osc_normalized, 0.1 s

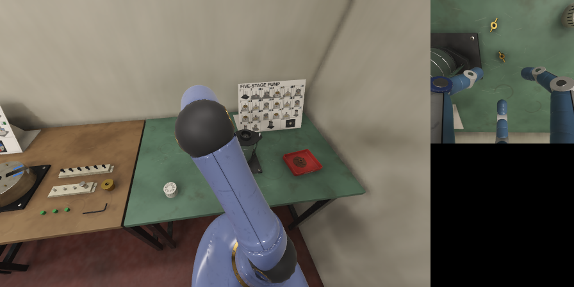R 505 100 1037, 0 -1 -100, 51 86 -1, 66, tips 0 -41 147, 35 20 146, -36 20 146. Base. Head -9 49. Camera 18 140 1616, 65 -10 -75, -15 -99 0

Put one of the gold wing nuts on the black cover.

[0.001, 0.000, -0.135, 0.000, 0.000, 0.000, 0.08, 0.000, 0.000, 0.000, 0.000, 0.000, 0.000, 0.000, 0.000, 0.000, 0.000, 0.000, 0.000, 0.000, 0.000]
